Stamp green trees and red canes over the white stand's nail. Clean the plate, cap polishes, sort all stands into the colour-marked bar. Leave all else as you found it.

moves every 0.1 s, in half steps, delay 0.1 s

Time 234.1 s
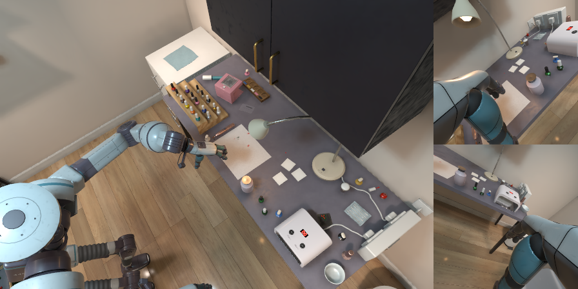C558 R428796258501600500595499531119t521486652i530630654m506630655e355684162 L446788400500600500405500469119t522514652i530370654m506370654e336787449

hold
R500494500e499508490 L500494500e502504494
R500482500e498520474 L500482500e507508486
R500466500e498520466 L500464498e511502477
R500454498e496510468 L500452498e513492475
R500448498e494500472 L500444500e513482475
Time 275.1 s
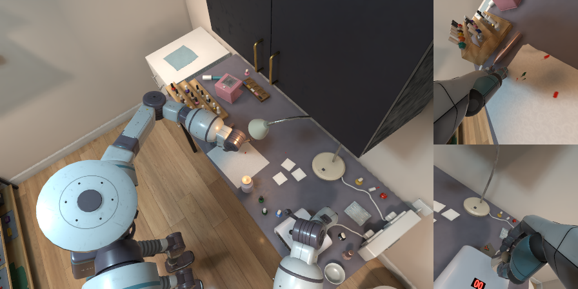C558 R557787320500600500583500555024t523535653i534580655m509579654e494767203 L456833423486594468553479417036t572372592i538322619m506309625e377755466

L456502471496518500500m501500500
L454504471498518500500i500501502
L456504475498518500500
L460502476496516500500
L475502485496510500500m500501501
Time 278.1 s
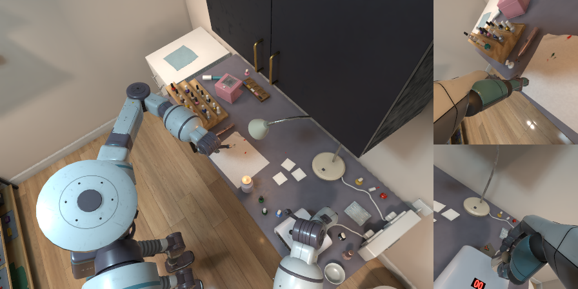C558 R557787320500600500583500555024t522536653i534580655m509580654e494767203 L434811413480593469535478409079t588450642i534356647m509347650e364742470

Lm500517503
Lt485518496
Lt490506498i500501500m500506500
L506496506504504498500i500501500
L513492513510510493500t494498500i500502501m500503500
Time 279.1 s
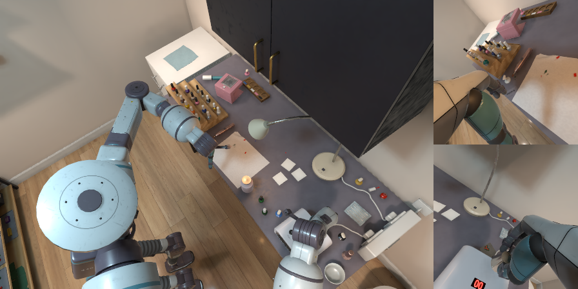C558 R557787320500600500583500555024t522536653i534580655m509580654e494767203 L440807421489599487517489402114t521509653i534375655m509373654e362739471

L527484540525524478500t500498500i500502500m500503500
L527484540525524478500t500498500i500505500m500505500
L529484540525524476500t500497500i500504500m500505500
L527484540525524476500t500497500i500503500m500505500
L525484541523524477500t500494501
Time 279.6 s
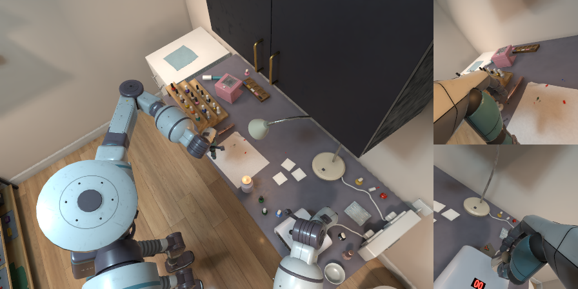C558 R557787320500600500583500555024t522536653i534580655m509580654e494767203 L448803432506600507497508400105t521505654i534379655m509378654e356737471

L520488537523524479500t500501500i500499500m500501500
L514492533525524478500t500499500i500501500m500503500
L508494528525524478500t500499499i500504500m500505500
L499498524525526478500t500497499m500505500
L489502519525526480500t500497499i500503499m500505500
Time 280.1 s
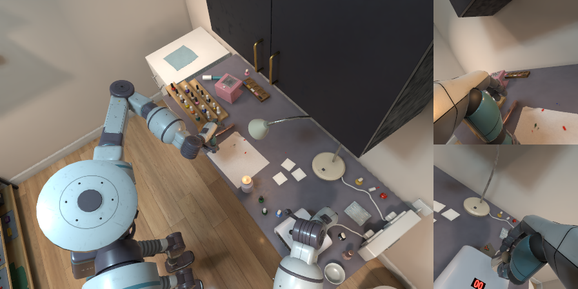C558 R557787320500600500583500555024t522536653i534580655m509580654e494767203 L454799442529592526478533408097t521501654i534383655m509385654e340735470

L481506513525526480500t500495500i500503500m500504500
L472508506525526480500t500494500i500504500m500505500
L466514500525526482500t500494500i500505500m500504500
L456518495525526484500t500495500i500504500m500505500
L447520491525526484500t500495500i500504500m500504500
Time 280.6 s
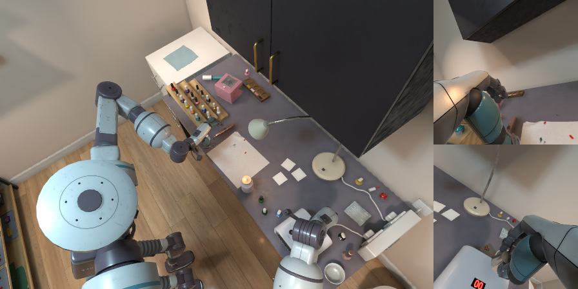C558 R557787320500600500583500555024t522536653i534580655m509580654e494767203 L449801445550578537465557426083t522493653i534389655m509391654e323731467

L441524486525528486500t500495500i500505500m500505500
L435528482525528486500t500495500i500505500m500504500
L433528480525526486500t500495500i500505500m500505500
L431530480525526488500t500495500i500505500m500504500
L431530480525528488500t500496500i500505500m500505500e473486490
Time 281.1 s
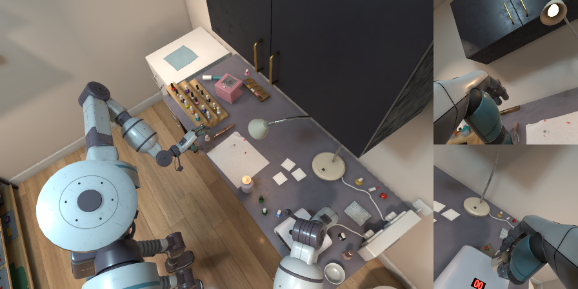C558 R557787320500600500583500555024t522536653i534580655m509580654e494767203 L433806441568562540458577452068t522486653i534396655m509398654e312725463

L431532480525528488500t500496500i500505500m500505500e479492491
L435534484525528486500t500496500i500505500m500505500
L439538490523528485500t500496500i500505500m500504500
L448544495521528481500t500496500i500505500m500505500
L454550499517528479500t500497500i500505500m500504500
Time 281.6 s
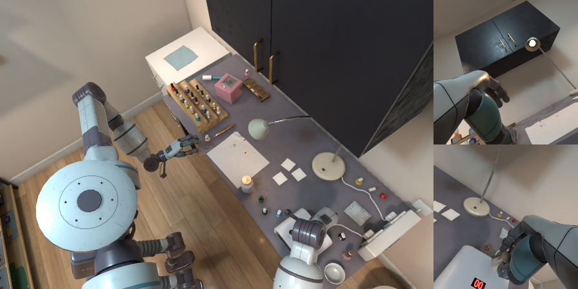C558 R557787320500600500583500555024t522536653i534580655m509580654e494767203 L416813436584544533460590481055t522480653i534404655m509406654e311726463

L464556506513528477500t500496500i500505500m500504500
L473560512511528475500i500505500m500503500
L483564517508526471500t500496500i500505500m500504500
L493566522504526472500t500496500i500504500
L501562524500522474500t500496500
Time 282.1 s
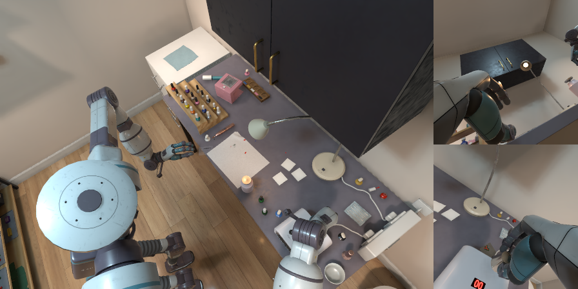C558 R557787320500600500583500555024t522536653i534580655m509580654e494767203 L409827438597520513480598499042t522475653i534412655m509412654e325743466

L505552524499518478500t500496500m500501500
L505534516497510486500t500495499i500504499m500503499
Lt500501500i500501500m501500500
Lt500501500m501500500
Lt500500501m500499501
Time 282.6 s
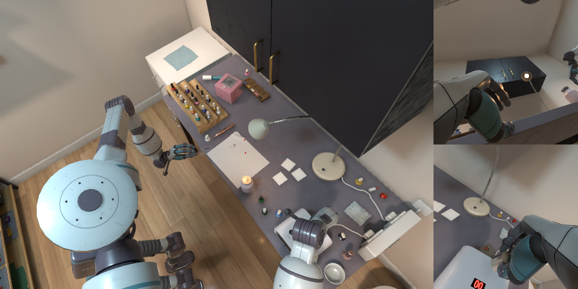C558 R557787321500600500583500555024t522536653i534580655m509580654e494767203 L410835441600507502493600500035t522471653i534415654m509414654e333753466

L502500500t500500501i500501500
L512500501t500497500i500501500m499502500
L526500502t500496499i500503499m500503499
L534500502t500498500i500501500m500501500
L536500500t500497500i500502500m500503500
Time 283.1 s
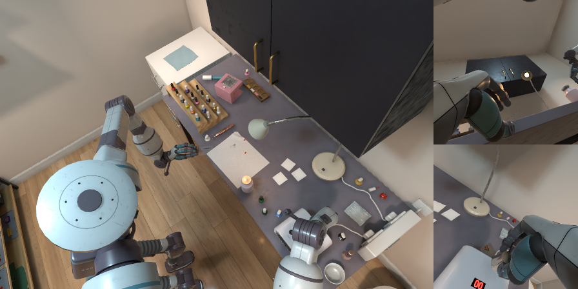C558 R557787320500600500583500555024t522536653i534580655m509580654e494767203 L413835442600507502493600500032t522468653i534417654m509416654e334754466

L532500500t500496500i500503500m500504500
L526500500t500495500i500504500m500505500
L516502501t500493498i500503499m500503499
L508500502t499501500i500499500m500500501
Lt499500500i500499500m500501500
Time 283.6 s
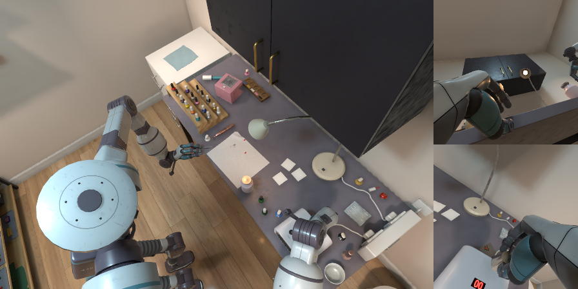C558 R557787320500600500583500555024t522536653i534580655m509580654e494767203 L420836441600507502493600499021t523462652i534421654m509421654e336755466

Lt500492499i499504500m500504499
Lt500484495i499509498m499509496
Lt502474491i498513496m499513495
Lt501476491i499512496m499512495
L500500500t501486495m500507498
